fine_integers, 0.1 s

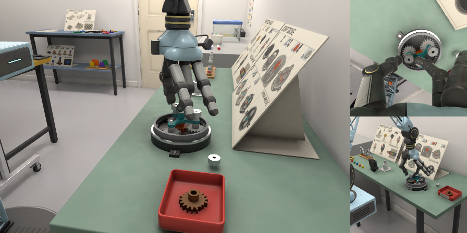R 634 79 91, -1 0 -100, 53 -85 0, 31, tips 0 -28 175, 30 122 159, 0 26 178, -30 123 159. Camera 681 -533 313, -7 91 -40, 100 8 1
63377,7919,9115,30185,8677,-154,3120,0,-2817,17524,3034,12243,15912,0,2633,17811,-3034,12285,15868

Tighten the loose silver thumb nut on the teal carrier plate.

63465,7874,9218,28176,13921,-8,3146,0,-2863,17536,3034,12408,15747,0,2618,17817,-3034,12410,15796
